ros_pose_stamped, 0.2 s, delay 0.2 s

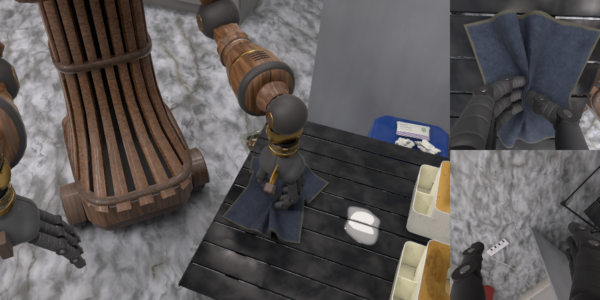R 579 -237 629, 0 0 -100, 0 100 0, 126, tips 0 -75 145, 23 74 147, 0 74 147, -23 74 147. L 473 254 447, 0 0 -100, -74 -67 0, 1, tips 0 8 142, 23 -8 145, 0 -10 145, -23 -7 145. Camera 1053 -97 1263, -66 26 -71, 37 93 -1
right_pose: {position: {x: 0.5790, y: -0.2366, z: 0.6291}, orientation: {x: 0.000, y: 1.000, z: 0.000, w: 0.001}}
right_gripper: {position: 0.1261}
right_thumb: {thumb_x: 0.0000, thumb_y: -0.0753, thumb_z: 0.1451}
right_index: {index_x: 0.0230, index_y: 0.0736, index_z: 0.1467}
right_middle: {middle_x: 0.0000, middle_y: 0.0736, middle_z: 0.1467}
right_ring: {ring_x: -0.0230, ring_y: 0.0736, ring_z: 0.1467}
left_pose: {position: {x: 0.4732, y: 0.2537, z: 0.4470}, orientation: {x: -0.915, y: 0.404, z: 0.001, w: 0.001}}
left_gripper: {position: 0.0007}
left_thumb: {thumb_x: 0.0000, thumb_y: 0.0084, thumb_z: 0.1422}
left_index: {index_x: 0.0230, index_y: -0.0077, index_z: 0.1446}
left_middle: {middle_x: 0.0000, middle_y: -0.0100, middle_z: 0.1454}
left_ring: {ring_x: -0.0230, ring_y: -0.0073, ring_z: 0.1449}

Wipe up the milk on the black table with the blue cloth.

right_pose: {position: {x: 0.5791, y: -0.2366, z: 0.6289}, orientation: {x: 0.000, y: 1.000, z: 0.000, w: 0.001}}
left_pose: {position: {x: 0.5133, y: 0.2961, z: 0.4457}, orientation: {x: -0.914, y: 0.403, z: -0.018, w: 0.043}}
left_gripper: {position: 0.0000}
left_thumb: {thumb_x: 0.0000, thumb_y: 0.0045, thumb_z: 0.1413}
left_index: {index_x: 0.0230, index_y: -0.0067, index_z: 0.1446}
left_middle: {middle_x: 0.0000, middle_y: -0.0061, middle_z: 0.1444}
left_ring: {ring_x: -0.0230, ring_y: -0.0058, ring_z: 0.1448}
